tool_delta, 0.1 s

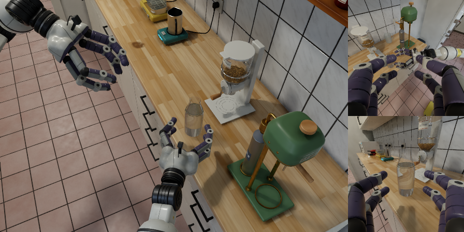R 58 997 732, 26 14 95, 96 0 -27, 117, tips 29 -72 235, 29 71 235, -29 71 234, -29 -71 235. L -213 681 745, 78 56 -30, -36 0 -93, 60, tips 30 43 234, 29 -43 235, -29 -43 234, -29 43 234. Camera 1116, -1 78 63, 100 1 0

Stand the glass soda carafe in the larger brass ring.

R498501513500500500480t500512500i500488500m500488500r500512500 L500500500500500500501t500500500i500500500m500500500r500500500
